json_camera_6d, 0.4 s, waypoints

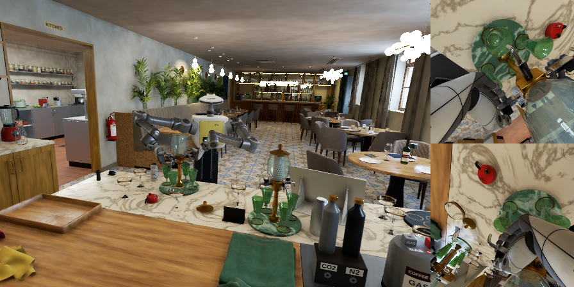R -286 108 1715, 95 10 -31, -3 97 23, 26, tips 15 27 134, 26 69 136, 7 71 135, -11 47 60. L -216 78 1873, -94 -9 32, 3 -98 -19, 26, tips 15 -27 134, 25 -70 135, 6 -69 135, -11 -47 60. Base. Camera 702, 3 -98 -21
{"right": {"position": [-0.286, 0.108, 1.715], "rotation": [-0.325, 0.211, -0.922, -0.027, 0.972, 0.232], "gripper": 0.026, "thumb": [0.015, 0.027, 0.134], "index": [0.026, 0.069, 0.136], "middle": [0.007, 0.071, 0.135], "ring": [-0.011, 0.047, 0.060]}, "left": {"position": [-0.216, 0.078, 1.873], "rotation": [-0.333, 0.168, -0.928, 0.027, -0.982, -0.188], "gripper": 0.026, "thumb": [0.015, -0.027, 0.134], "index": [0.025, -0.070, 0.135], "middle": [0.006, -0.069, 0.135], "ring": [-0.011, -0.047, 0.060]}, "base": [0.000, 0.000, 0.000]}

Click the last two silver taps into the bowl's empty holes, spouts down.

{"right": {"position": [-0.286, 0.108, 1.722], "rotation": [-0.350, 0.265, -0.898, -0.008, 0.958, 0.286], "gripper": 0.011, "thumb": [0.017, 0.055, 0.125], "index": [0.024, 0.054, 0.131], "middle": [0.006, 0.059, 0.130], "ring": [-0.011, 0.047, 0.060]}, "left": {"position": [-0.215, 0.082, 1.869], "rotation": [-0.359, 0.140, -0.923, 0.008, -0.988, -0.153], "gripper": 0.012, "thumb": [0.015, -0.054, 0.126], "index": [0.024, -0.057, 0.131], "middle": [0.006, -0.055, 0.129], "ring": [-0.011, -0.046, 0.061]}, "base": [0.000, 0.000, 0.000]}
